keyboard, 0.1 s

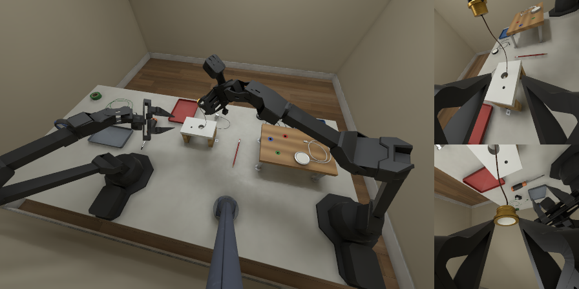R -53 360 413, -69 55 47, -58 -4 -81, 34. L -183 446 385, 86 44 26, 3 46 -89, 42. Camera 1434, 0 85 53, 100 0 0

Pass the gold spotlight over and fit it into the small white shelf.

R> a5 f6 w4 j1 x10 L> x1
